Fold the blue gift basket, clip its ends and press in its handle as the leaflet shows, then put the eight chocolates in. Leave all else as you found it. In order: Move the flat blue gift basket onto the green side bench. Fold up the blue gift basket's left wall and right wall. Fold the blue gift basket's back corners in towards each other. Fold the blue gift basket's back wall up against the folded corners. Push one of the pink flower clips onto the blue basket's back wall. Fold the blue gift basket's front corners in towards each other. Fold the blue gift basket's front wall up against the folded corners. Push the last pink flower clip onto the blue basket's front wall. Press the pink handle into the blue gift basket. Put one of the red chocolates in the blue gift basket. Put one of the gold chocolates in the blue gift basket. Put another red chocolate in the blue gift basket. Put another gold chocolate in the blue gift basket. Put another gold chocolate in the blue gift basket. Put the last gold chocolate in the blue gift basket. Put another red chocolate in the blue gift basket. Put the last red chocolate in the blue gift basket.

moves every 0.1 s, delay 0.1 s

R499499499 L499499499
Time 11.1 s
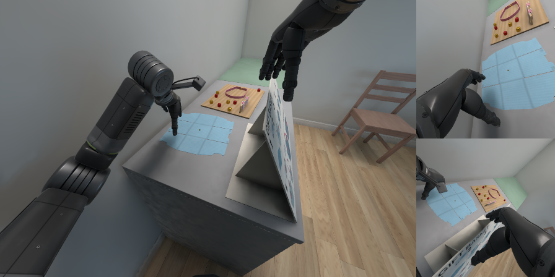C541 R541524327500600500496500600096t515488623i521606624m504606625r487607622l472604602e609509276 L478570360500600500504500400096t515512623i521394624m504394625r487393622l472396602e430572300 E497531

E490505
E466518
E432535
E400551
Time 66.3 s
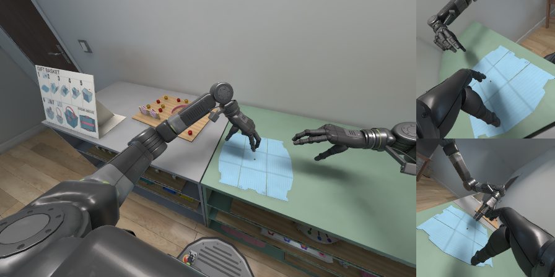C547 R592596328446582519422443525096t515488623i524605624m506606625r490540566l478539560e630574240 L538608348500600500411500546096t515512623i524394624m507394625r490459566l479461560e454586330 E522544

hold
hold
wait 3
R498497499
R497497499
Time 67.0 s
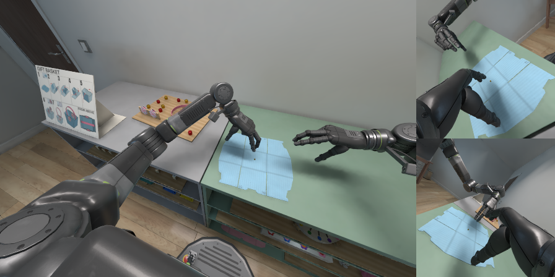C547 R592596327445582518422443526096t515488623i524605624m506606625r490540566l478539560e630574240 L538608348500600500411500546096t515512623i524394624m507394625r490459566l479461560e454586330 E522544

hold
hold
hold
R499510499t500505501i500492501m500495500 L486481502495497490500t500495501i500505501m500506500
R499521499t500510501i500486501m500489500 L472468504490494479500t500490501i500510501m500511500
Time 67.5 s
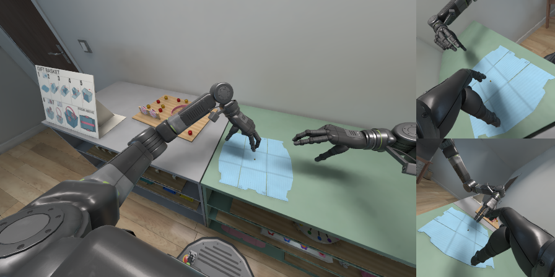C547 R591596327446582518422443526096t515488623i524605624m506606625r490540566l478539560e631574240 L538608348500600500411500546096t515512623i524394624m507394625r490459566l479461560e454586330 E522544

R498528499t500511501i500486501m500488500 L455480506489492473500t500489501i500512501m500513500
R498528500t500513500i500489500m500488500 L449505506489492473500t500487500i500512500m500513500
R499528500t500512500i500489500m500488500 L456531505489492473500t500488500i500511500m500512500
R500526500t500513500i500489500m500488500e495508503 L470543504490493474500t500488500i500511500m500512500
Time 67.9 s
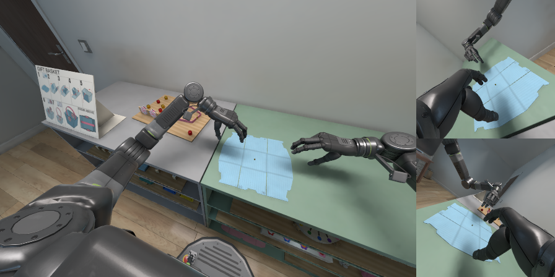C547 R591606327445582518422443526076t515500624i524590626m506593625r490540566l478539560e629579240 L525601350532594488413534535077t515500624i524408626m506408625r490459566l479461560e435595323 E522544

R500517499t500513500i500489500m500488500 L485534501494495483500t500486500i500511500m500512500
Rt500512500i500488500m500488500 Lt500488500i500511500m500512500
Rt500510500i500488500m500488500 L500500499t500490500i500512500m500512500
R500499499t500509500i500487500m500488500 Lt500491500i500513500m500512500
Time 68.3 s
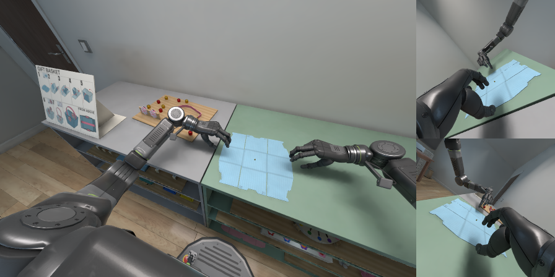C547 R591613328445582518422443526046t515516624i524575626m506578625r490540566l478539560e628581241 L518613351555582482422557525046t515484624i524422626m506423625r490459566l479461560e428607311 E522544

Rt500509500i500494500m500488500 Lt500491500i500513500m500512500
Rt500510500i500494500m501495500 L499499500t500490500i500507500m500505500
Rt500506500m501495500 Lt500494500
Rt500504500m500497500 Lt500497499i499504499m500503499l500500499
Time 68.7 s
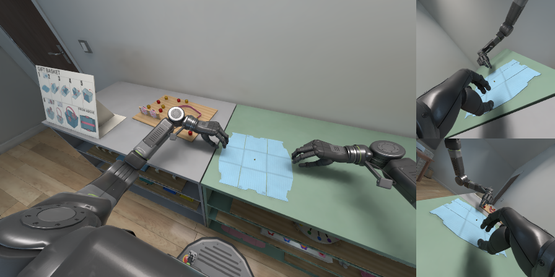C547 R591613328446582518422443526022t515527624i524564626m506564626r490540566l478539560e628581241 L518613352554582482422557525021t515473624i524437626m506437625r490459566l479461560e428607312 E522544

Rt500501499i500498499m500498499 Lt500494498i499506499m500506499r500500497l500500497
R500500499t500508498i499495498m499495498r500500498l501501499 L500500499t499500500i500501500m500499500r500501500l500501500
R500506500t500501500i500499500m500499500r499500500l501500500 L500506499t500494499i500502499m500501499
R501514500t500507498i499497499m500497499r500500499l500500499 L500514500t500502501i500498500m500499501r500500502l500500502
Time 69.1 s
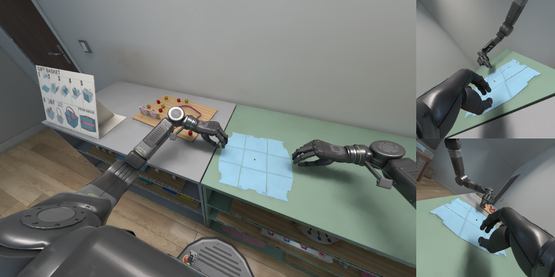C547 R591614328446582518422443526014t515532624i524560625m506561625r490540566l479539560e628581241 L518613352554582482422557525012t515467623i523441625m506440624r490460564l479461558e428606312 E522544

R500517500t501512496i499495498m500495498r500500497l500500497 L500517500t500499500i500501500m500501500
R500514499t500498501i500502501m500501501r500500501l500500501 L500515500t501492498i499504499m500504499r500499498l500499498
R499510499i501504501l500500501 L500511499t500500501i500499500m500499500r499500500l501500500
R499507499r500500502 L500507499t500502501m500499501r500500501
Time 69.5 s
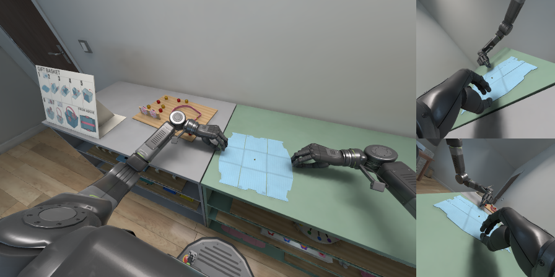C547 R592620328445582518422443526001t516541621i523556624m506557623r490540564l479539558e626584242 L518619352554582482422557525010t515466623i523441625m506440624r490460566l478461559e428608310 E522544

R497503500 L501503499i501496501r500500501l500500501
R495502501m500501500 L503501498
R492502501t499497501 L506501497500501500500t499504501
R492501501t499496501 L507501497t499505501
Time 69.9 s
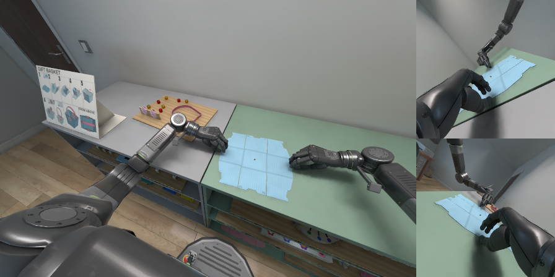C547 R591621328446582518422443526011t516535624i524561625m506561626r490540566l478539559e626585243 L519621352554582483422557525011t515464624i524439625m506439625r490459566l479461559e429609310 E522544

R493501501t499495501 L506501498t499506501
R494501501 L505501498
R494502501t499495501 L504502497t499505501
L503503498t499504501
